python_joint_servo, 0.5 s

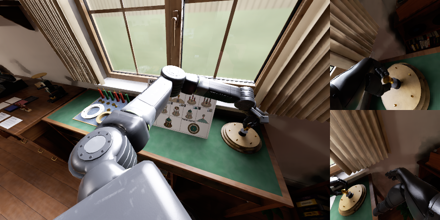R joints 69 50 -61 78 -78 41 -146, 628 -198 198, 1 80 -60, 100 -4 -4, 96, tips 15 -12 123, 21 106 124, 4 106 125, -13 107 122, -28 104 102. L joints 95 32 -105 79 73 -41 31, 630 117 110, 5 0 -100, -89 45 -4, 19, tips 16 -28 124, 23 -62 125, 7 -61 125, -10 -43 56, -22 -41 51. Torso joints 271. Base. Head 54 41. Camera 72 67 587, 41 61 -68, 80 -59 -5
right.servo_j([1.199, 0.867, -1.071, 1.364, -1.365, 0.722, -2.551])
right.gripper.move(0.096)
right.move_thumb(0.015, -0.012, 0.123)
right.move_index(0.021, 0.106, 0.124)
right.move_middle(0.004, 0.106, 0.125)
right.move_ring(-0.013, 0.107, 0.122)
right.move_little(-0.028, 0.104, 0.102)
left.servo_j([1.656, 0.551, -1.832, 1.380, 1.272, -0.716, 0.546])
left.gripper.move(0.019)
left.move_thumb(0.016, -0.028, 0.124)
left.move_index(0.023, -0.062, 0.125)
left.move_middle(0.007, -0.061, 0.125)
left.move_ring(-0.010, -0.043, 0.056)
left.move_little(-0.022, -0.041, 0.051)
torso.move(0.271)
base.move(0.000, 0.000, 0.000)
head.move(0.938, 0.714)

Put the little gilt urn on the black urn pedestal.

left.servo_j([1.657, 0.553, -1.832, 1.381, 1.278, -0.721, 0.540])
left.gripper.move(0.004)
left.move_thumb(0.015, -0.043, 0.120)
left.move_index(0.023, -0.057, 0.124)
left.move_middle(0.006, -0.053, 0.122)
left.move_ring(-0.010, -0.042, 0.056)
left.move_little(-0.021, -0.041, 0.051)
